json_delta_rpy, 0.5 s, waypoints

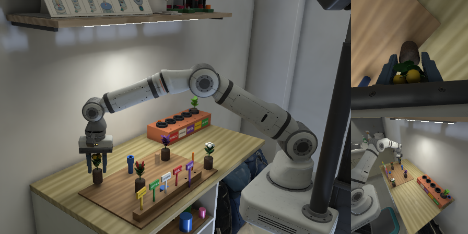R 608 436 73, 0 1 -100, 72 69 1, 39. Base. Camera -215 1119 665, 55 -76 -35, -80 -59 3

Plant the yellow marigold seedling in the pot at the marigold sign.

{"arm": {"position": {"x": 23.5, "y": -194.5, "z": 50.2}, "rotation": {"roll": 0.0, "pitch": 0.0, "yaw": -0.1}, "grip": 0.35}}
